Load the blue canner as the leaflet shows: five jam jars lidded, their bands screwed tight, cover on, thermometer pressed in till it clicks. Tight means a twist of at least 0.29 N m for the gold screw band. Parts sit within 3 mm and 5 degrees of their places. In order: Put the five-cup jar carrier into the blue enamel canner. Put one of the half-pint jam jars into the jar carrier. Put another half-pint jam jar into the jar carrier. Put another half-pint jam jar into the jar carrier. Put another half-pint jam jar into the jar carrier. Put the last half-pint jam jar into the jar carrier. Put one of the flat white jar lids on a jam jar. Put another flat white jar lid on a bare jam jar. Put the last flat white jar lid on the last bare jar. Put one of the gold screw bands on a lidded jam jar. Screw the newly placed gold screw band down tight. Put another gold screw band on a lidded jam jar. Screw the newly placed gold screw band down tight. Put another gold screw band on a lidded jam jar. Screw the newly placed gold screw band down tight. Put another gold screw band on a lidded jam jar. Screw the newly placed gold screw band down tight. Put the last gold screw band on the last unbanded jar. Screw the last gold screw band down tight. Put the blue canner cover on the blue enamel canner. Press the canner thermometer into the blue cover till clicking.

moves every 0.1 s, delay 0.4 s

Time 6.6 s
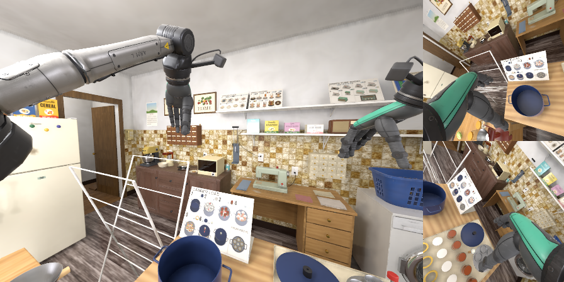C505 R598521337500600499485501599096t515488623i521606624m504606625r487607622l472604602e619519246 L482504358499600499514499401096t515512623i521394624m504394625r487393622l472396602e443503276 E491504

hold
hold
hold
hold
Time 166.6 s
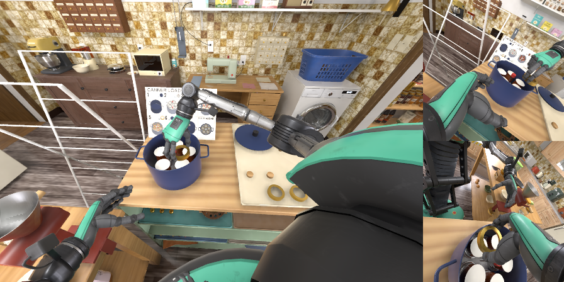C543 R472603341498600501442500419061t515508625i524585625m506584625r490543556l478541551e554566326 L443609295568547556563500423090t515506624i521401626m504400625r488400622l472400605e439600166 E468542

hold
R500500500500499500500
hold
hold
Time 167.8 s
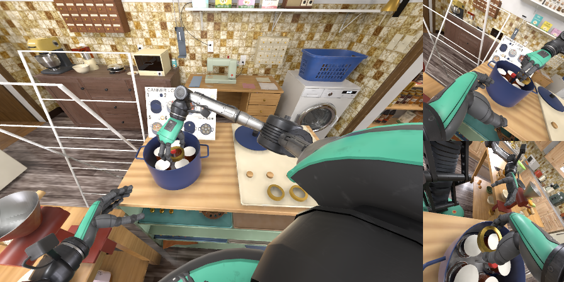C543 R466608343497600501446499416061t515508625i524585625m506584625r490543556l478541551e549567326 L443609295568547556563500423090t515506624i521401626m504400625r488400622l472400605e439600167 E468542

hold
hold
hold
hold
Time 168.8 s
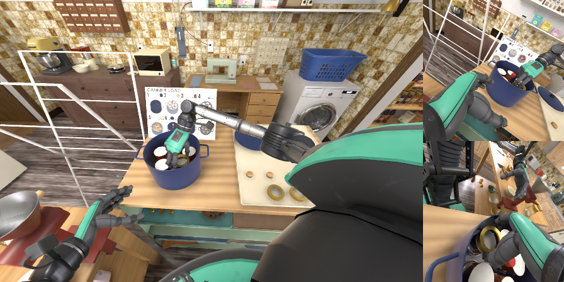C543 R469620343497600501446499416061t515508625i524585625m506584625r490543556l478541551e551571323 L443609295568547556563500423090t515506624i521401626m504400625r488400622l472400605e439600166 E468542

R498506499
R499506499
R500507500500501500500
R500506500500505500500
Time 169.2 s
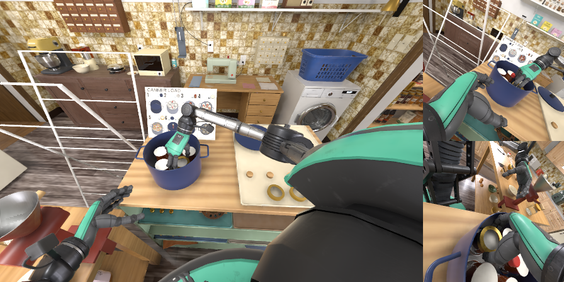C543 R469623343497600501446499416061t515508625i524585625m506584625r490543556l478541551e551573323 L443609295568547556563500423090t515506624i521401626m504400625r488400622l472400605e439600166 E468542

R500506500500509500500
R500506500499516500500e516502497
R500506500499522500500
R501506500500525500500
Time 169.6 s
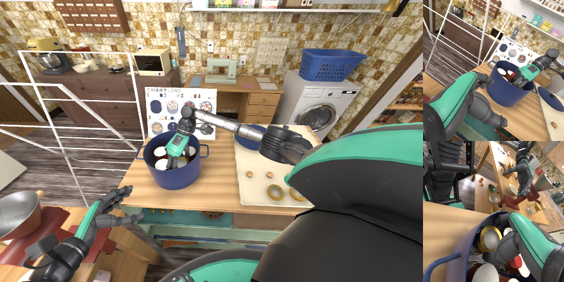C543 R469625344497600501445499416061t515508624i524585625m506584625r490543556l478541551e550573323 L443609295568547556563500423090t515506624i521401626m504400625r488400622l472400605e438600167 E468542

R501506500500523500500
R501506500500518500500
R501506500499513500500
hold
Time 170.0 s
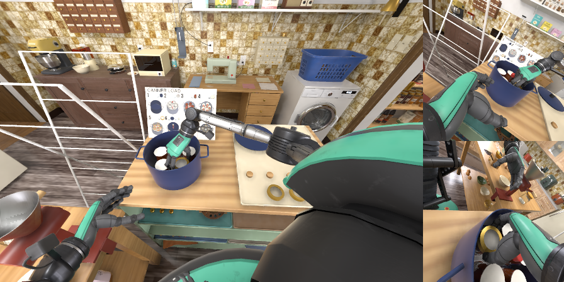C543 R469625343497600501427499432061t515508624i524584625m506584625r490543556l478541551e556574322 L443609295568547556563500423090t515506624i521401626m504400625r488400622l472400605e438600167 E468542

hold
hold
R501497500
R501488500 L500499501
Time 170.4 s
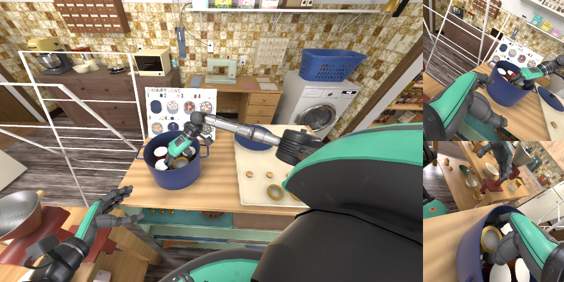C543 R469625343497600502413498450061t514508624i524584625m506584625r490543556l478541551e563575320 L443609295568547556563500423090t515506624i521401626m504400625r488400622l472400605e438600167 E468542

R500476500 L500496504502500497500
R499463500500498500500 L501491508505500494500
R499450499500488500500 L503486513508500490500
R500440498500475500500 L504481517510500488500
R498434495500464500500 L503480518511500486500
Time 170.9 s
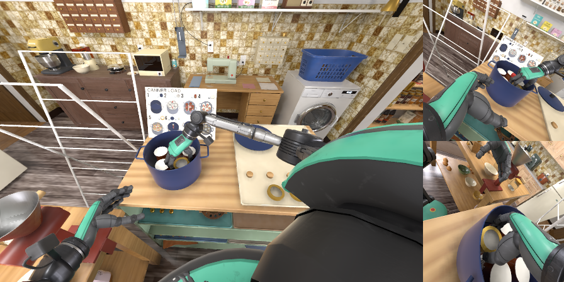C543 R469624343498600502413499450061t515508624i524584625m506584625r490543556l478541551e563574320 L443609295568547556563500423090t515506624i521401626m504400625r488400622l472400605e439600167 E468542

R495435488500458500500e459472517 L503482518511499487500
R488452470500456499500e456478511 L502486514509499490500
R481472451500455499500e456483506 L502490509506500493500
R473489440500456499500e456480503 L501494503503500496500
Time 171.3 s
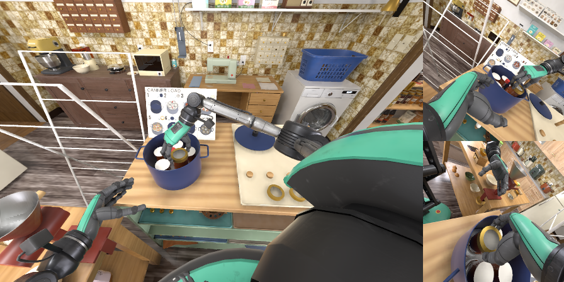C543 R469606343497600501422499437061t515508624i524584625m506584625r490543556l478541551e560569324 L444603301573533560563500423090t515506624i521401626m504400625r488400622l472400605e437602170 E468542

R468496440500459499500e453473501
R465497449500464499500e449472496 L500499499
R465495460499469500500e448470492 Lt500497500i500502500m500503500r500503500
R471495473499477500500e458475490 Lt500494501m500501500l500502501
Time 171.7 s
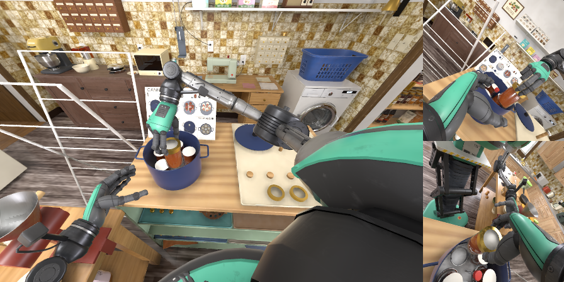C543 R465587332496600500472499404061t515508624i524584625m506584625r490543556l478541551e544560328 L446596306576514563564500423090t515506624i521401626m504400625r488400622l472400605e437604175 E468542

R481495483500485500500e473479492 Lt500482502i500507501m500504500
R491497492500493500500e486488495 Lt500496501i500501500m500501500l500501501
Lt500504499m500501500l500501500
R501498500500500501500
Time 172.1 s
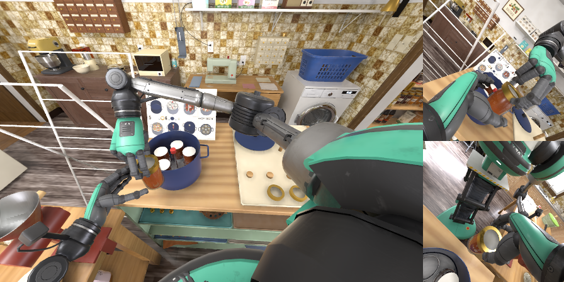C543 R453586313497600499518499402061t515508624i524584625m506584625r490543556l478541551e524549327 L446596307576512563564500423090t515506624i521401626m504401625r488400622l472400605e437604175 E468542

R501499500
Lt500502500
hold
hold
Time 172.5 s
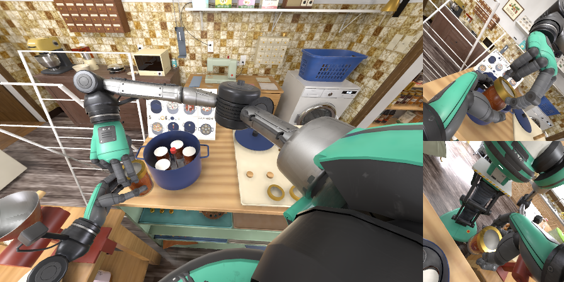C543 R446585307498600498536499407061t515508624i524584625m506584625r490543556l478541551e516544325 L446596307576512563564500423078t515497625i521405626m504404625r488403622l472403606e437604175 E468542

hold
hold
hold
hold
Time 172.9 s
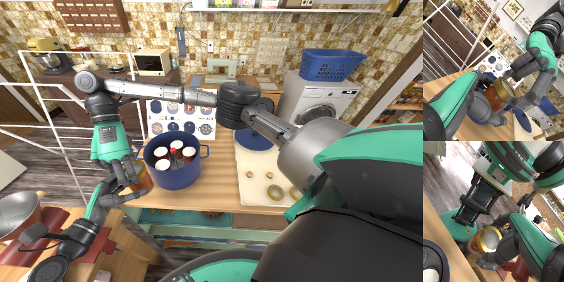C543 R446585307497600498536499407061t515508624i524584625m506584625r490543556l478541551e516544325 L446596307576512563564500423084t515503624i521404626m504404625r488403622l473406607e437604175 E468542

R501498500 L501499499
hold
hold
hold
hold
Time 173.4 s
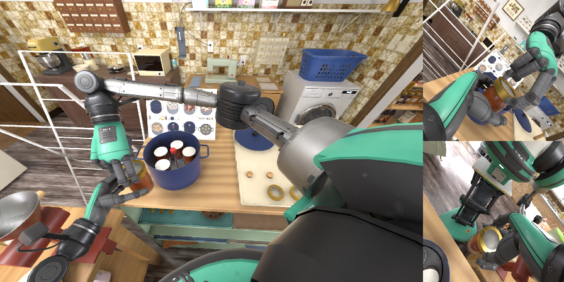C543 R446585307497600498536499407061t515508624i524584625m506584625r490543556l478541551e516544325 L446596307576512563564500423084t515503625i521404626m504404625r488403622l473406607e437604175 E468542

L500500500
hold
hold
L500499500t500497500i500502500m500503500r500503500l500504502
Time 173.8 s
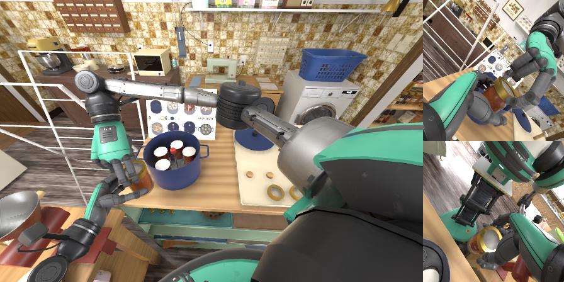C543 R446585307497600498536499407061t515508624i524584625m506584625r490543556l478541551e516544325 L446596307576512563564500423084t515503625i521404626m504404625r488403622l473406607e437604175 E468542

L500499501t500492500i500508500m500509500r500509500l500510502
L500501501t500489500i500511500m500512500r500512500l500512501
Rm500483497 L501503500t500489500i500510500m500512500r500512500l499511500
Lt500490500i500510500m500512500r500512500l499504500
Lt500490500i500510500m500499500r500505500l500503500
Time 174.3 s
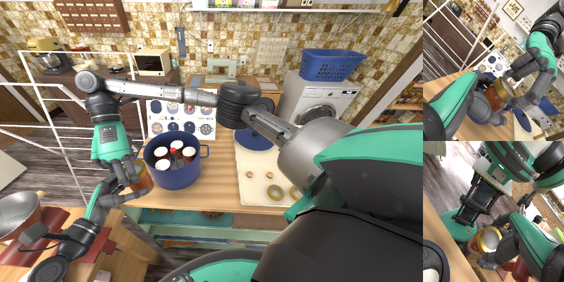C543 R446585307497600498536499407061t515508624i524584625m506584625r490543556l478541551e516544325 L446596307576512563564500423084t515503625i521404626m504404625r488403622l473406607e437604175 E468542

Lt500494500i500502500m500501500r500501500l500497500
R500498500500501500500 Lt501476497i500509499m500505499r500502500
R500498500500509500500 Lt502461491i499518497m500512498r500505499
R500498500500518500500 Lt503457488i499522496m500513497r500506499
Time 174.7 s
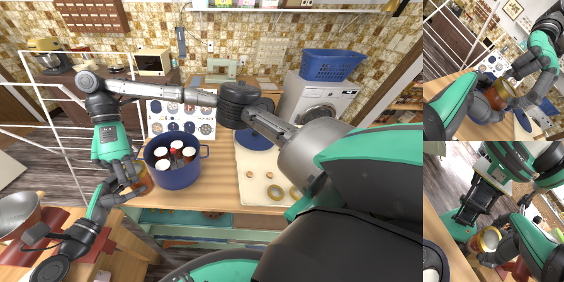C543 R446585307497600498536499407061t515508624i524585625m506584626r490543556l478541551e516544325 L446597307576512563564500423060t515491625i521416626m504416626r488417622l472420609e437604175 E468542

R501498500501530500500 Lt503456487i499525496m500516497r500507499l500501500
R501498500501540501500e536504512 Li500526495m500517497l500504500
R501499501500549501500
R501499501500554502500e551499511
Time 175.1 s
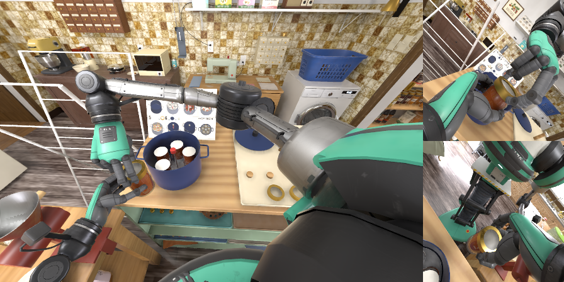C543 R446585307497600497532498405061t515508624i524585626m506584626r490543556l478541551e517544326 L446597307576512563564500423057t515489625i521417626m504416626r488417622l472418609e437604175 E468542

R501499501500557502500
R501498500500557502500
R500498500500555502500e537488502
R500498500500552502500
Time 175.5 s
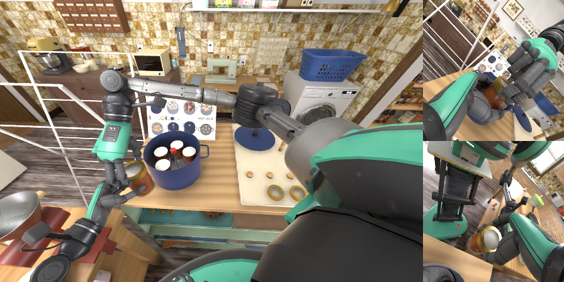C543 R446585307497600500481499402061t514508624i524585626m506584626r490543556l478541551e530546330 L446597307577512563564500423056t516488625i521417626m504416625r487417621l472421609e437604175 E468542

R500498500500551502500
R500498500500550502500
R499498500500551501500 Lt501456486i499526495l500503500
R499498500500554501500
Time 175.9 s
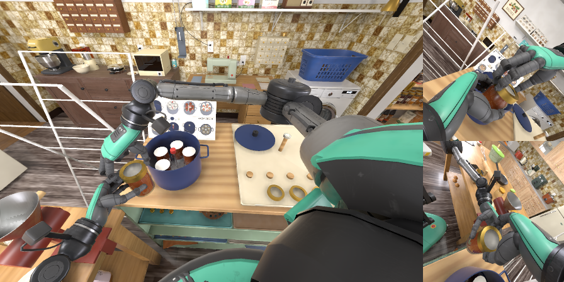C543 R446585307498600502417500444061t514509624i524585626m506585626r490543556l478541551e548544332 L446597307577513563564500423056t516488625i521417626m503416625r487417621l472421609e437604175 E468542

R499497500500557502500
R499497500500558502500 Lm501516497r501507500l500501500
R499497500501557502500e448499494
R499498500501557501500e445490490
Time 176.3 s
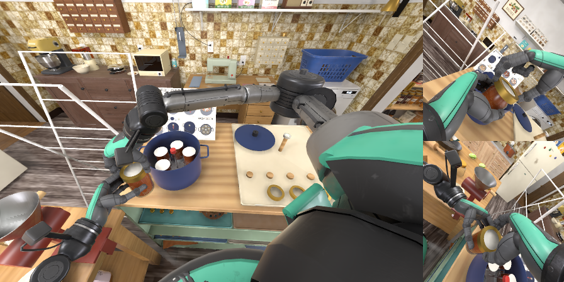C543 R446586307500600503400500502061t515508624i524585626m506584626r490543556l478541551e551539332 L446597307577513563564500423056t516488625i521417626m503416625r487417621l472421609e437604175 E468542

R499498500501558500500e445472485
R499497500501558500500e448459479 Le500497499
R500497500501556500500e454456475
R501499500501552499500e462463474
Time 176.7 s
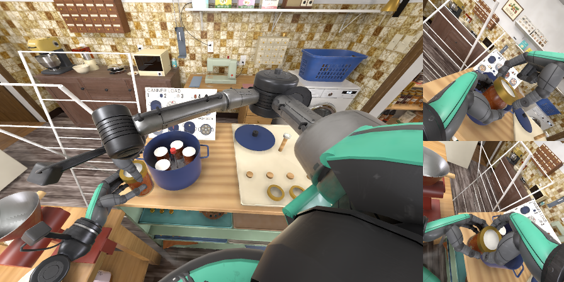C543 R447586307502600501430500572061t515508624i524584626m506584626r490543556l478541551e535539331 L446597307576513563564500423056t515488624i521417625m504416626r487417621l472421609e437604175 E468542

R501497500500544499500t504536493i497481497e471470476
R501496501500532500500e481478482
R501498500500522500500t502520498i498489499m500490498e488484487
R501498500500515500500t500502500i500499500m500499500e492485489
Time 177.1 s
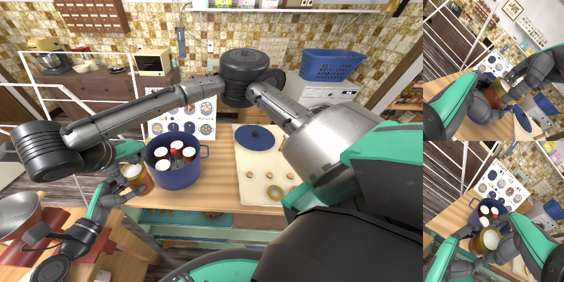C543 R446586307503600500512500599061t514508624i524584626m506584626r490543556l478541551e515527324 L446597307577512563564500423056t515488624i521417625m504416626r488417622l472422609e437604175 E468542

R501498500500511500500t500499500i501501500m500501500
Rt500499500i501502500m500502500
Rt501500500i500503500m500503500
Rt500499500i500503500m500503500
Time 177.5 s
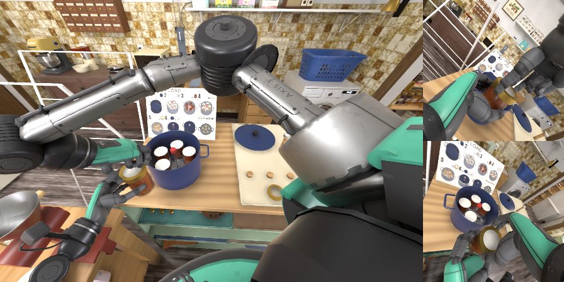C543 R446586307503600499557499582061t515508624i524584625m506584626r490543556l478541551e506517316 L446596307577512563564500423056t516488624i521417625m504416626r488417622l472422609e437604175 E468542

Rt501493500i500508500m500507500r500499502l500499502
Rt501489500i500511500m500510500r500498506l501498505
Rt501492500i499508500r500499504l500499504
Rt500498500i499503500r500497504 L499498499
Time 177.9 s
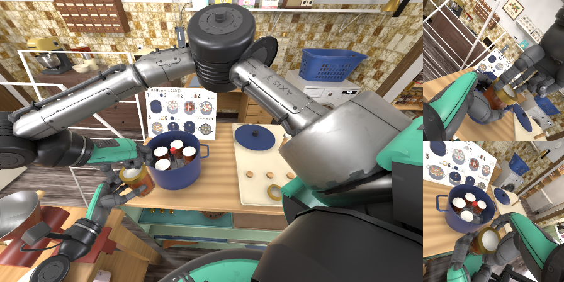C543 R447585307503600499565499576067t514504624i524586625m506586626r490543556l478541551e505515315 L446597307577513563564500423056t515488624i521417625m504416626r487417622l472422609e437604175 E468542

Rt500502500m500501499r500498504l500500502
Ri500499500 L500498500
Rt500501500
Rr500500502l500500502
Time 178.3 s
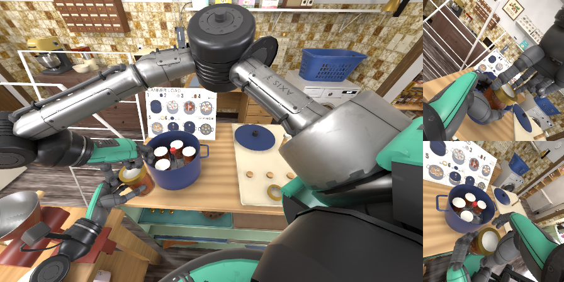C543 R447585307503600499565499576087t515495624i524597626m506596626r490541560l479540555e505515315 L446597307576512563564500423056t515488624i521417625m504416626r487417622l472422609e437604175 E468542

R500500499500499500500e500495498
R500500499500491500500r500501501e502485495
R499499499500480500500r500501501l501500501e507480496
R500499499500466499500
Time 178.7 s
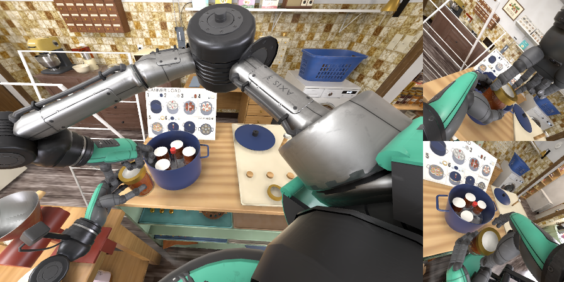C543 R447585307503600499565499576085t515497624i524596626m506597625r490539564l478540557e505515315 L446597307576512563564500423056t515488624i521417625m504416626r487417622l472422609e437604175 E468542

R500499499500455499500
R501500500500448500500l500499501
R501500500501445500500
R501500500501445500500
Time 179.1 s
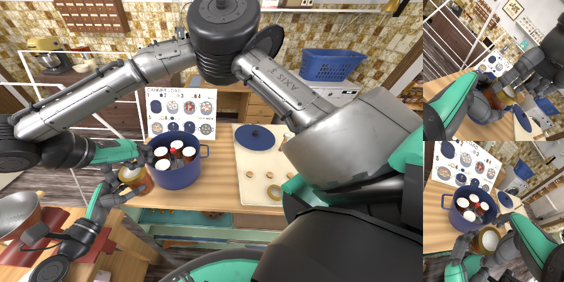C543 R446586307503600499555499584085t515497624i524596626m506597625r490540565l478540559e506510313 L446597307576512563564500423056t515488624i521417625m504416626r487417622l472422609e437604175 E468542

R500499499500445499500
R500499499500444499500e551504516
R500500500500444500500
R501500500500448500500e545509510
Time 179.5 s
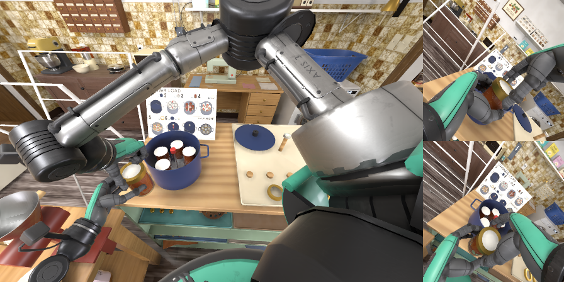C543 R446586307503600501488499599085t515497624i524596626m506597625r490540566l479539560e518506319 L446596307576512563564500423056t515488624i521417625m504416626r487417622l472422609e437604175 E468542

R501500500500452500500
R501500500499455500500
R500501501499459500500
R499500501499462500500
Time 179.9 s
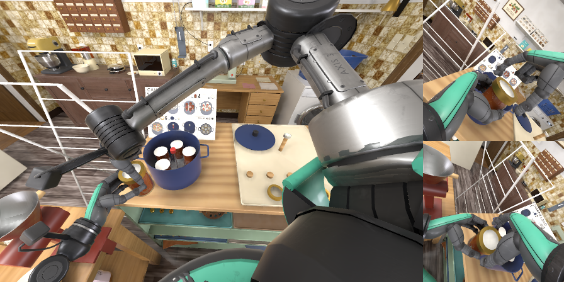C543 R446586307503600503428500569085t515497624i524596626m506597625r490540566l479539560e537508325 L446596307576512563564500423056t515488624i521417625m504416626r487417622l472422609e437604175 E468542

R499500501499462500500e506534510
R499500501499461500500e501549512
R500501501499459499500e493557510 Le500500500
R501501501500454499500
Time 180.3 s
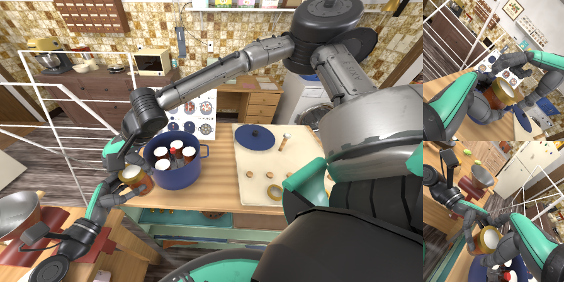C543 R446586306500600504400500509085t515497624i524596626m506597625r490540566l479539560e549512328 L446596307576512563564500423056t515488624i521417625m504416626r487417622l472422609e437604175 E468542

R501501500500448499500t500502500i500499500m500498500
R499500499500445499500t500506501i500498500m500497500
R499500498500444499500t500501500i500500499m500499500
R499500498500445499500t500501500i500500499m500499500e448506489
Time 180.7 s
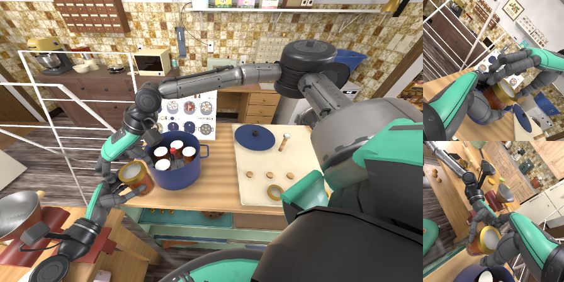C543 R446586307498600502414499450085t515497624i524596626m506597625r490540566l479539560e549529332 L446597307576512563564500423056t515488624i521417625m504416626r487417622l472422609e437604175 E468542

R499500499500447499500t500511501i500495501m500494500r500500498l500501498 Le501500500
R499500499501457499500t500502499i500495500m500496500r499500500l501500500
R500501499501469498500t500506499i500490500m500491500r500500501e470497488
R500499500501483499500t500494499i500490500m500489500r500500501l500500501
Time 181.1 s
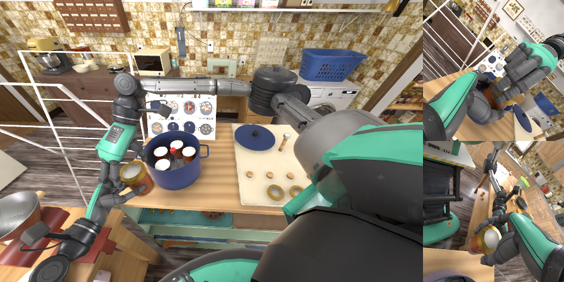C543 R446586307496600500462499408080t515500625i524595626m506595625r490540566l479539560e534539331 L446597307576512563564500423056t515488624i521417625m504416626r487417622l472422609e437604175 E468542

R500499500i500488500m500488500
Rt500511500i500496500m500497500r500500499l500500499
Rt501528498i499491499m500493498r500500497l501500497
Rt502540494i499486499m500488497
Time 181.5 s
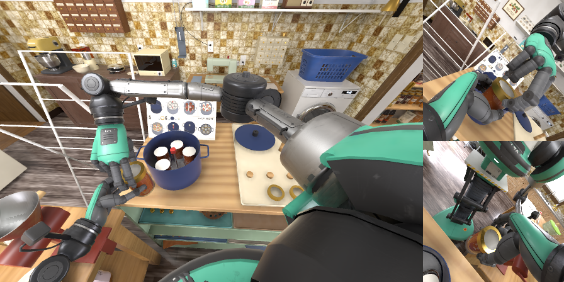C543 R446586306496600497527498404070t515505625i524590626m506590625r490540565l479539559e518539326 L446597307576512563564500423056t514488624i521417625m504416626r487417622l472422609e437604175 E468542

Rt502535494i498483498m500485496r500500497
R500499499501507500500t502536494i498479498m500481496r500500497l501500497
R500499499501516500500i498479497
R500500499500528500500t503535493r500500497e525500510
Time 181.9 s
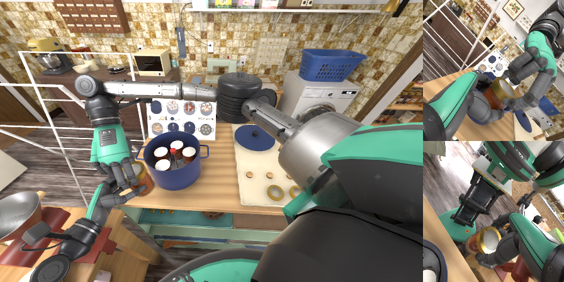C543 R445587306497600497536498407063t515506624i524584625m506584625r490540565l479539559e516539325 L446597307576512563564500423056t515488624i520417625m504416626r487417622l472422609e437604175 E468542

R500500500500538500500t504536493r500500497l500500498
R500500501500545501500
R500498501500548502500e546496511
R500500500499549502500m499483496r500501498l500501498
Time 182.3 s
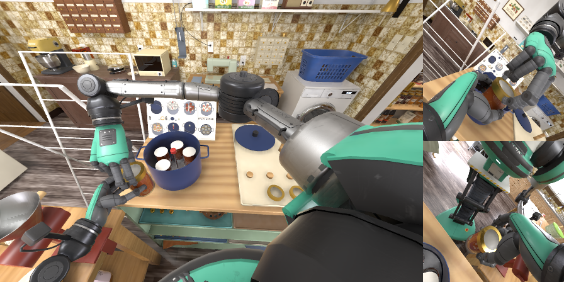C543 R445587306497600498527499404061t514508625i524584625m506584625r490540561l479539555e518539326 L446597307576512563564500423056t515488624i520417625m504416626r487417622l472422609e437604175 E468542

R500500500499549501500
R499499500499550501500e537484502
R499499501500550502500r499501499l500501499
R499499501500548502500
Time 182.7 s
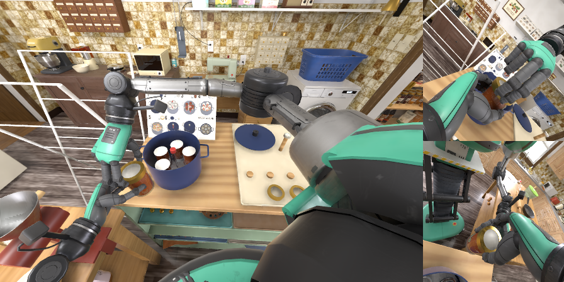C543 R445586306497600501469500405061t515507624i525583625m507583625r490540559l479539553e533538331 L446596307577513563564499423056t515488624i520417625m504416626r487417622l472422609e437604175 E468542

R499499500499545502500e512474497
R500500500499544502500r500502499l500501500e503486498
R500499500500546502500
R499501501500548502500
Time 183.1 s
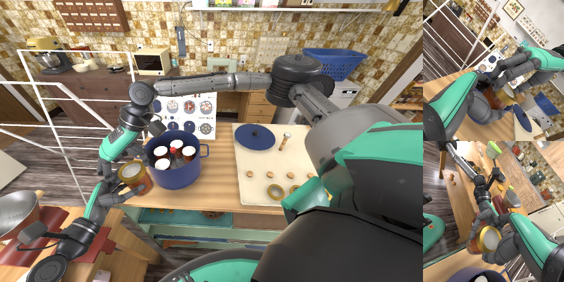C543 R445586307499600503415500447061t515507624i524583625m506583625r490541557l479540551e548531332 L446596307577513563564499423056t515488624i520417625m503416626r487417622l472422609e437604175 E468542

R498499501500549502500
R498498501500550502500 Lt505456487i500525496m501517496r501507499l499501500
R499498501500551502500
R499499501501551501500e455497493
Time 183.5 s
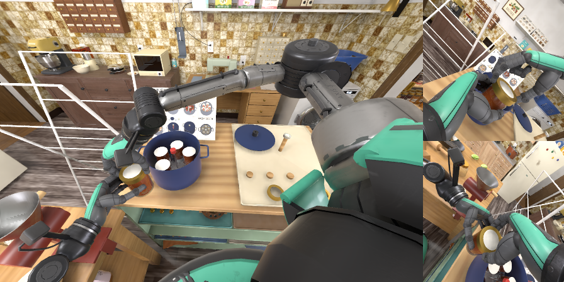C543 R446587307500600503400500508061t515507624i524583625m506583625r490542556l478542551e549525331 L446597307576513563564500423056t514488624i520417625m503416626r487417622l472422609e437604175 E468542

R500499501501550501500e451492487
R500499500501546500500
R500499500501537500500e466498488 L501499499
R500500500500529500500
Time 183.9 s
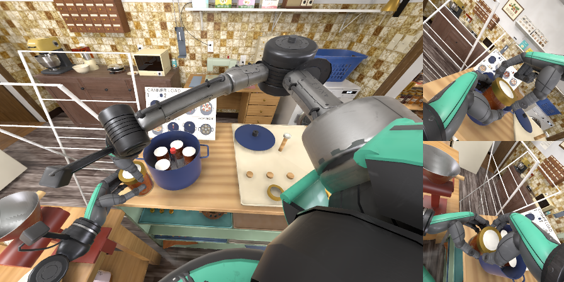C543 R446587307502600502428500569061t515506624i524583625m506582625r490543556l478542551e537524330 L446596307576513563564500423056t514488624i521417625m504416626r488417622l472421609e437604175 E468542

R500500500500526500500t506538493i498482498e477497489
R500499500500526499500e478486486
R500499500500526499500e478486485
R500499499500523499500t513538493e484489488
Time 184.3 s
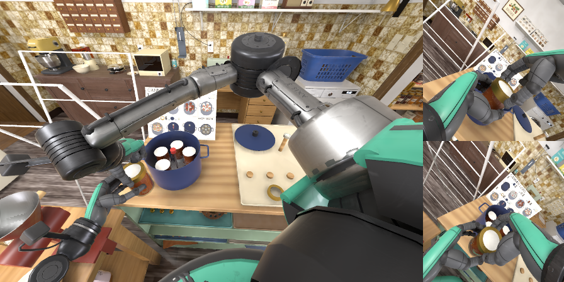C543 R446587307502600501481499598061t514506624i524582625m506582625r490543556l478542551e521523326 L446596307576512563564500423056t515488624i521417625m504416625r488417622l471422609e437604176 E468542

R500500499500500500500t516538493e500500500 L500500500500500500500
Rt518538493i496483497 L500500500
hold
R501499501
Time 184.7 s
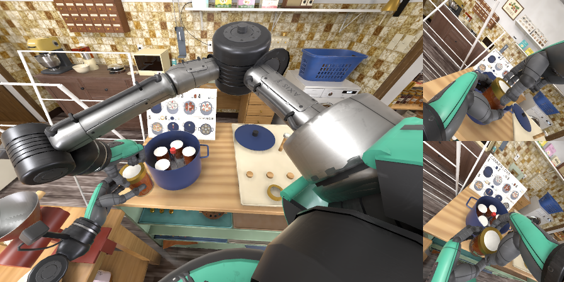C543 R445587307503600500516499599060t507507624i525582626m506583625r490543556l478542551e513519321 L446596307577512563563500422056t515487624i521417626m504416626r488417622l471422609e436604175 E468542

hold
Rt514538493 Lt503459489i499524496m501516497r500507499l501501500
R500499500500500500500 Lt501480497i500512499m500508499r500503500
R500499500500497500500 L501500499t500501500i501500500m500500501r501500500l499500500
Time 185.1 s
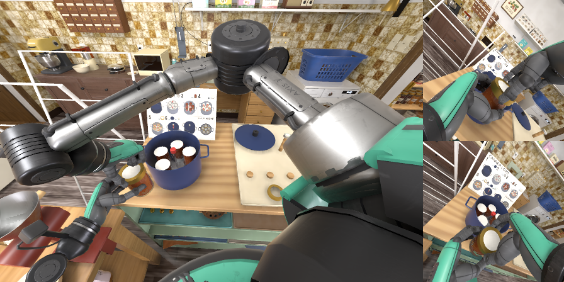C543 R445587307503600501514499599061t512507624i524582626m506583625r490543556l478542551e513519321 L446596307578512561562499422055t515487624i521417626m504417625r488417622l471421609e435604176 E468542

R501499500500494500500 Li500499500m500499500r500499500l500499500
R501499501500493499500 L501501499t500502500i500498500m500498500r500498500l500498500
R500499501501495499500t501539492m501487497 Lt500502500i500498500m500498499r500498500l500498500
R500499500501498500500t497539493m501488498 Lt500503500i500498500m500497500r500497500l500497500
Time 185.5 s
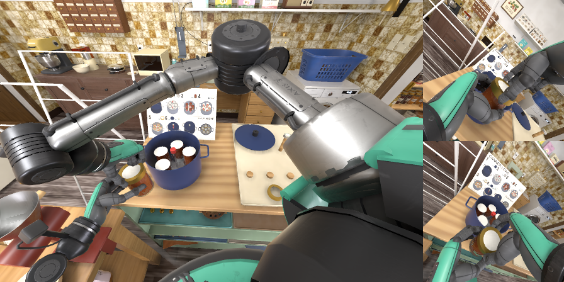C543 R445587307503600501513499599061t513507624i524582626m506583625r490543556l478542551e514519322 L446596307578512561562499422056t515487624i521417626m504416626r487417622l472421609e435604176 E468542

Lt500510500i500492500m500492500r500491500l500488499
R500498500500500500500t495538493 Lt500513500i500485499m501485499r500487499l501484496
Lt500514500i500483498m501485499r500484499l502485495
Li500492500m500492500r500491500l501492497
